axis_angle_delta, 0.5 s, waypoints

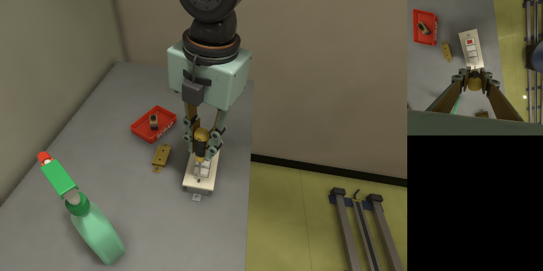R 945 -205 203, 1 0 -100, -94 35 -1, 30. Base. Camera 904 151 631, 7 -67 -74, -98 -17 5

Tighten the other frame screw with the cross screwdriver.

position: -0.2 0.2 -0.2; rotation: 0.00 0.00 -1.00 42.4; gripper: 0.0
base: 0.0 0.0 0.0
